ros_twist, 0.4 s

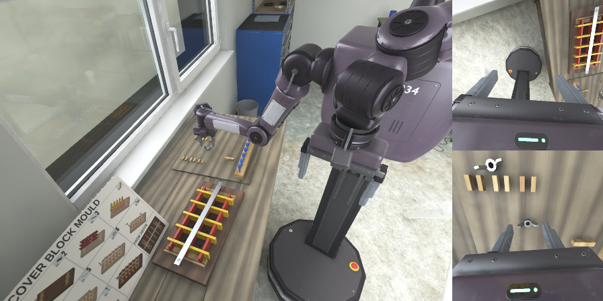R 52 -681 52, 0 1 -100, -44 90 1, 54. L 375 -24 480, 0 0 -100, 0 -100 0, 110. Base. Camera 735 6 854, -58 -47 -66, -60 80 -5

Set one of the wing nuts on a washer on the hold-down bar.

right_twist: {linear: {x: 0.000, y: 0.002, z: -0.038}, angular: {x: -0.03, y: 0.00, z: -0.04}}
right_gripper: {position: 0.054}
left_twist: {linear: {x: 0.000, y: 0.000, z: 0.000}, angular: {x: 0.00, y: 0.00, z: 0.00}}
left_gripper: {position: 0.110}
cmd_vel: {linear: {x: 0.000, y: 0.000}, angular: {z: 0.000}}
